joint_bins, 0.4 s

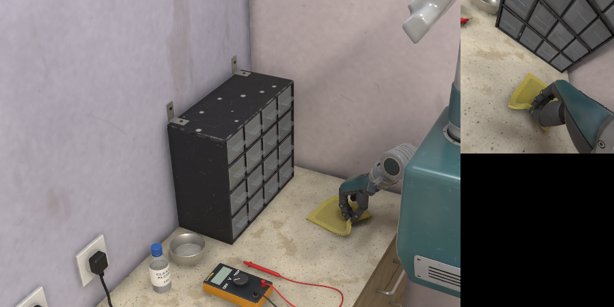R joints -22 23 28 109 35 -60 -8, 368 -415 24, 0 0 -100, 99 -16 0, 0, tips 22 43 123, 22 59 126, 4 54 125, -9 38 58, -21 38 55. Torso joints 768. Camera -87 821 1025, 47 -71 -53, -85 -52 -5

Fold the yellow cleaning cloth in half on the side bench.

163 154 113 119 127 76 149 0 128 128 128 128 128 128 128 128 128 128 128 128 128 128 128 128
